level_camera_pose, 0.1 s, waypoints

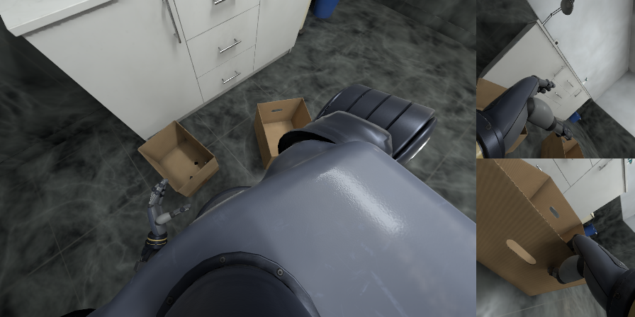R 407 897 379, 12 95 30, -28 -26 93, 2, tips 16 34 124, 22 51 126, 6 51 123, -12 50 121, -26 52 108. L -212 546 81, 70 -7 71, 70 24 -67, 96, tips 15 12 123, 21 -106 124, 4 -106 125, -13 -107 122, -28 -104 102. Camera 1096, 0 93 36, 100 0 0
R602724345512595530472474593002t500500500i500500500m500500500r500500500l500500500 L447636270570493571570524433096t500500500i500500500m500500500r500500500l500500500

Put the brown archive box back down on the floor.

R602722345512595530472474592031t500486500i500521500m501519502r499519500l499517501
